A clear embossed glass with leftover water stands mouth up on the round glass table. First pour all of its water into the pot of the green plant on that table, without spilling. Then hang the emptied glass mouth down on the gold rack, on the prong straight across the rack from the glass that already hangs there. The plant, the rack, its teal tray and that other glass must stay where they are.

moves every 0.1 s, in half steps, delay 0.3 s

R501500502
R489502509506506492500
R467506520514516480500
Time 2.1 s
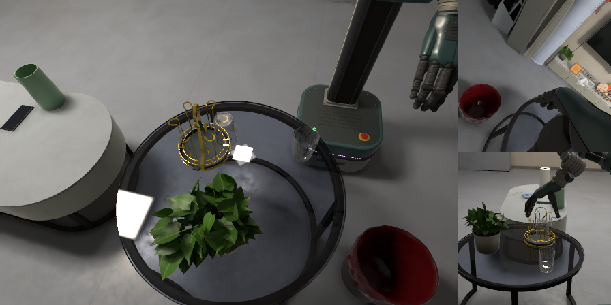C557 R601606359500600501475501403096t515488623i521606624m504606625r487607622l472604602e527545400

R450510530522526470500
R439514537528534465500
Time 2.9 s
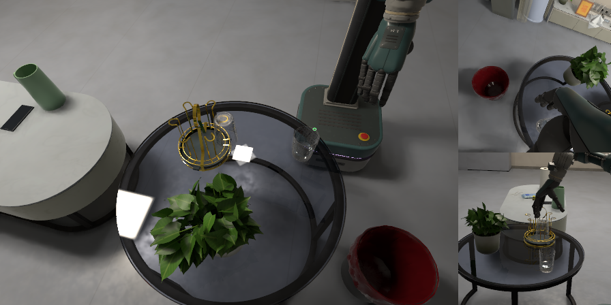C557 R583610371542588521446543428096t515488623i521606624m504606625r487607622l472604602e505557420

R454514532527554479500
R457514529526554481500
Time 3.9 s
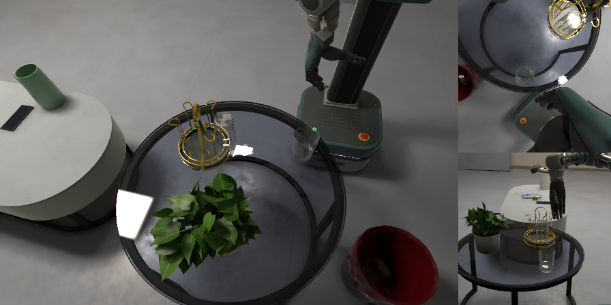C557 R562616384579561492441578520096t515488623i521606624m504606625r487607622l472604602e492566449

R473512521525556483500
R476512518525556483500
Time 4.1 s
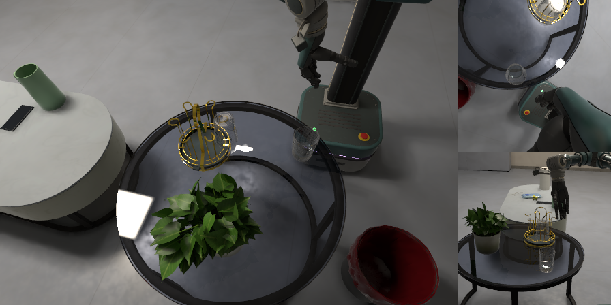C557 R558618387579557478455579543096t515488623i521606624m504606625r487607622l472604602e491568458

R477512517526554481500
R477512517526554481500
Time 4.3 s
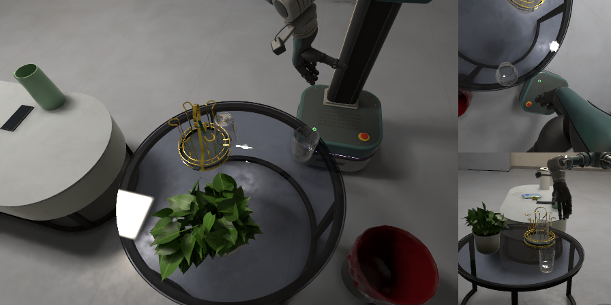C557 R554619388577555467471576558096t515488623i521606624m504606625r487607622l472604602e491569463

R479512515526554478500
R481512514526552475500
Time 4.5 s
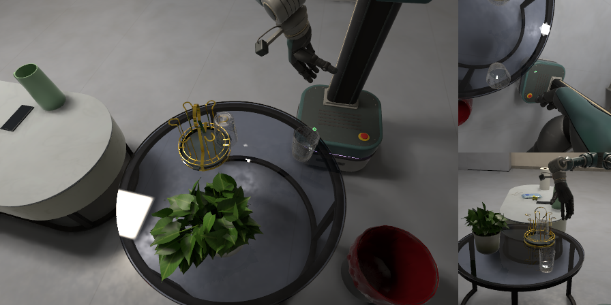C557 R552620389573553457489572569096t515488623i521606624m504606625r487607622l472604602e491570468

R482512510526550472500
R484512509528548471500
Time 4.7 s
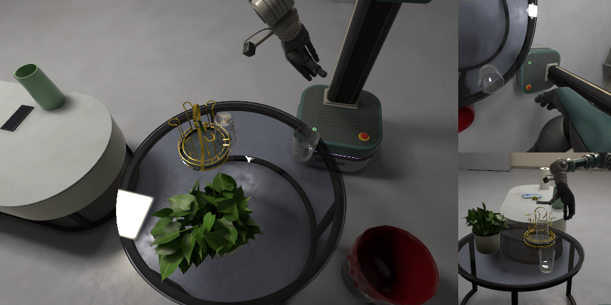C557 R549621391567552448509564576096t515488623i521606624m504606625r487607622l472604602e491570473

R484512509528546468500
R485512507527544464500
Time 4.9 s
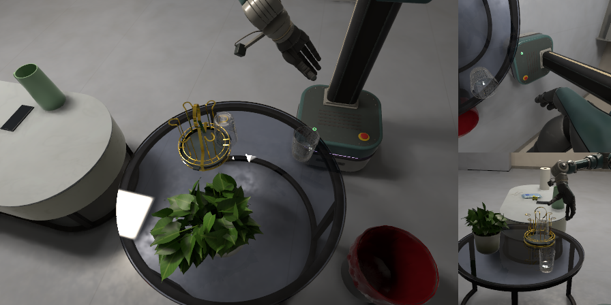C557 R547623392562551441530555578096t515488623i521606624m504606625r487607622l472604602e492571478

R485512505525540462500
R489510502524536461500
